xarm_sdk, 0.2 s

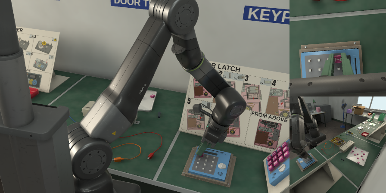R 387 -287 824, 3 35 -93, 100 -8 0, 16. Base. Camera -589 -344 1562, 85 23 -48, 27 -96 1
arm.set_servo_cartesian([387.4, -286.6, 823.7, 180.0, -20.8, 85.5])
arm.set_gripper_position(121)
base.move(0.0, 0.0, 0.0)

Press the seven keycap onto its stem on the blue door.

arm.set_servo_cartesian([387.1, -286.4, 822.9, 179.9, -20.4, 85.5])
arm.set_gripper_position(237)
base.move(-0.1, -0.1, 0.0)
